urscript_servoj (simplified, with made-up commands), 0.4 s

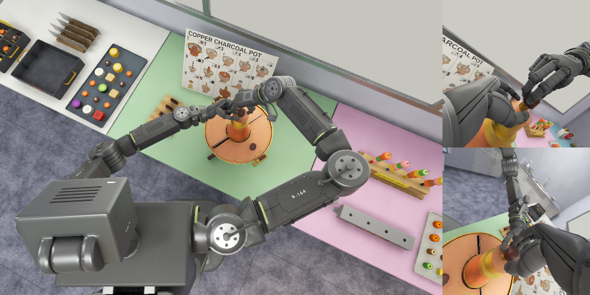R joints 106 71 -117 103 125 -57 -63, 458 -275 367, 0 -1 -100, 17 99 -1, 31, tips 12 17 105, 20 61 105, 6 61 105, -8 33 53, -18 34 48. L joints 44 -1 -71 66 139 -18 -10, 462 -263 333, -43 -90 -4, -90 43 -1, 14, tips 18 -22 104, 16 -60 106, 5 -37 62, -8 -34 55, -17 -33 49. Torso joints 903. Base. Camera 92 -200 1228, 26 0 -96, -1 -100 0
right: servoj([1.8494, 1.2368, -2.0344, 1.8014, 2.1861, -0.9896, -1.0947])
right: rq_move(156)
right: set_thumb([0.012, 0.017, 0.105])
right: set_index([0.020, 0.061, 0.105])
right: set_middle([0.006, 0.061, 0.105])
right: set_ring([-0.008, 0.033, 0.053])
right: set_little([-0.018, 0.034, 0.048])
left: servoj([0.7729, -0.0090, -1.2345, 1.1571, 2.4223, -0.3200, -0.1811])
left: rq_move(210)
left: set_thumb([0.018, -0.022, 0.104])
left: set_index([0.016, -0.060, 0.106])
left: set_middle([0.005, -0.037, 0.062])
left: set_ring([-0.008, -0.034, 0.055])
left: set_little([-0.017, -0.033, 0.049])
set_torso([0.903])
set_base([0.000, 0.000, 0.0000])

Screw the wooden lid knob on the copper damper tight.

right: servoj([1.7936, 1.1519, -1.9823, 1.6785, 2.2961, -1.1724, -1.4004])
right: rq_move(157)
right: set_thumb([0.012, 0.017, 0.104])
right: set_ring([-0.008, 0.034, 0.055])
right: set_little([-0.018, 0.034, 0.049])
left: servoj([0.7731, -0.0110, -1.2447, 1.1449, 2.4202, -0.3188, -0.1770])
left: rq_move(205)
left: set_thumb([0.013, -0.020, 0.105])
left: set_index([0.012, -0.060, 0.105])
left: set_middle([0.005, -0.037, 0.061])
left: set_ring([-0.008, -0.034, 0.054])
left: set_little([-0.018, -0.033, 0.048])
set_torso([0.902])
set_base([0.000, 0.000, -0.0004])
